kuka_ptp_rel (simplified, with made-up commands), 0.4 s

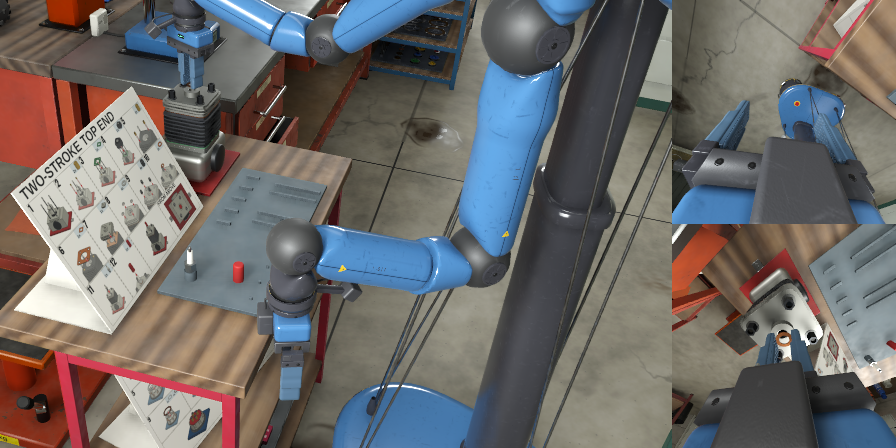R joints 18 42 66 0 -108 108, 634 -392 1030, -1 0 -100, -81 59 1, 21. L joints 26 -7 120 0 -113 -16, 348 347 940, 0 0 -100, 17 -99 0, 94. Torso joints 775. Base. Camera 309 1145 1775, -1 -81 -58, -100 -4 8

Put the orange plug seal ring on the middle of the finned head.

R: PTP_REL {A1 0.24, A2 0.42, A3 -0.99, A4 0.04, A5 0.51, A6 -0.23}
R: GRIP(0.1)
L: PTP_REL {A1 -0.25, A2 0.05, A3 -0.03, A4 -0.08, A5 -0.03, A6 0.22}
